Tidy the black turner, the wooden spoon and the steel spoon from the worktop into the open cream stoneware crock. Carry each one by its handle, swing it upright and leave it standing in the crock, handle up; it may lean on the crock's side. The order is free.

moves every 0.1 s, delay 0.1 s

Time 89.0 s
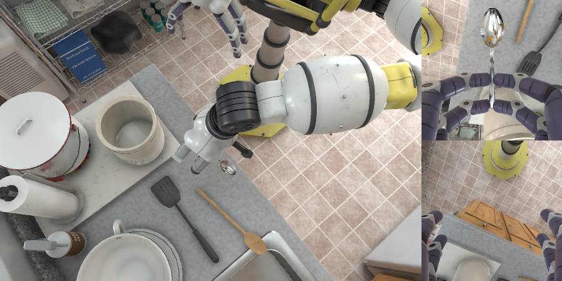C571 R500692407500600500592500460202t529383735i529616735m471616735r471384735e405628475 L491708318468595507448489415001t529514709i529487709m471486710r471515711e632624331

L478442513509492522500e535499495
L473447511509492523500e531503494
L468450509510491525500e529508493
L463454509510490528500
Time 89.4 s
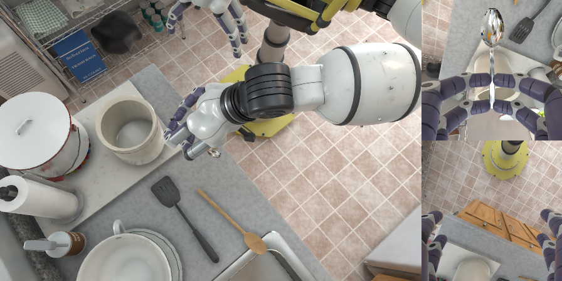C571 R500692407500600500592500460202t529383735i529616735m471616735r471384735e405628475 L480684323441580511463486408001t529514709i529487709m471486710r471515711e646622330

L459457508510489530500
L456464508511489531500
L454470507510489531500t500500501
L455479507509491528500
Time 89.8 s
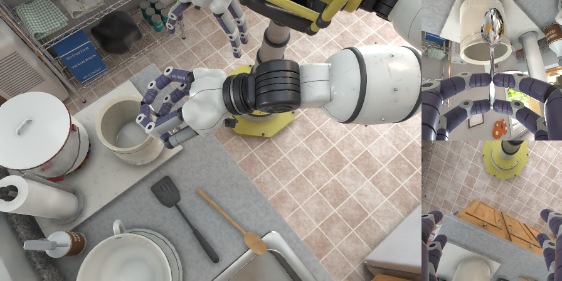C571 R500692407500600500592500460202t529383735i529616735m471616735r471384735e405628475 L462666327414550509483489402000t529513709i529487709m471486710r471515711e652625327

L456483508508492526500
L460489507507493522500
L464491507505493518500e461467526
L469494505503494512500e461468528
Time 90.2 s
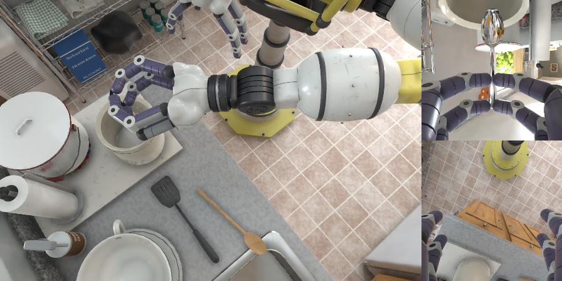C571 R500692407500600500592500460202t529383735i529616735m471616735r471384735e405628475 L443658330402519503496498400001t529514710i529487709m471486710r471515710e644622330

L473495505502496508500e465475524
L479497503501497505500e473484517
L484498502e480490512
L491500502500499500500e488493509
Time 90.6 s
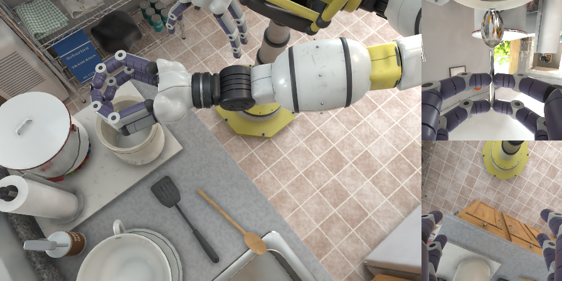C571 R500692407500600500592500460202t529383735i529616735m471616735r471384735e405627475 L433655331400508499501501400001t529514710i529487709m471486710r471515710e631615337

Li500501500e494494506
hold
L500500500
Lt500500499
